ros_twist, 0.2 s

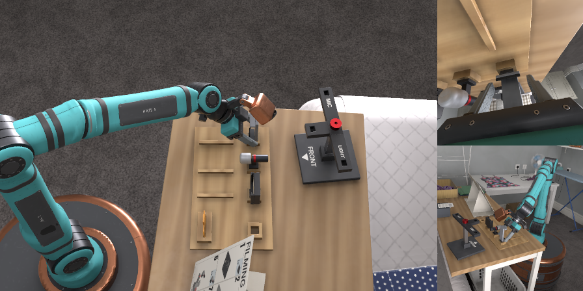R 666 213 57, 63 -8 -77, 13 99 0, 69. Camera 502 -669 1482, 4 51 -86, 99 -11 -2

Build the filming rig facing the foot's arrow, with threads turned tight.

twist: {linear: {x: 0.005, y: -0.001, z: -0.004}, angular: {x: -0.01, y: 0.01, z: 0.00}}
gripper: {position: 0.029}
